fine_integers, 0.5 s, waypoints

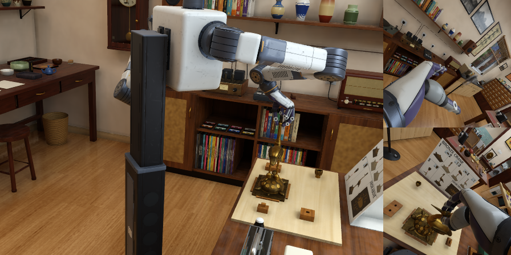R 425 -110 292, -2 -2 -100, 77 -63 -1, 11, tips 14 30 124, 23 57 125, 6 56 125, -10 43 56, -22 42 51. L 265 492 533, 79 -59 -14, -60 -80 -4, 96, tips 15 12 123, 21 -106 124, 4 -106 125, -13 -107 122, -28 -104 102. Base. Camera -566 -1277 782, 42 84 -34, 90 -43 6
42456,-10995,29223,28336,13449,-418,1134,1391,3044,12426,2301,5712,12535,593,5643,12475,-1000,4295,5557,-2181,4160,5091,26519,49158,53254,19971,-7065,17549,9600,1503,1196,12309,2112,-10564,12424,398,-10617,12530,-1256,-10691,12154,-2815,-10436,10223,0,0,0

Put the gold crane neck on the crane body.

42437,-11016,29205,28337,13447,-424,4916,1479,1389,12427,2321,7897,12539,591,7813,12469,-999,4134,6123,-2134,4002,5547,26589,49102,53253,19967,-7062,17549,9600,1502,1195,12310,2112,-10563,12425,398,-10616,12531,-1257,-10692,12154,-2816,-10436,10223,-44,-76,-5
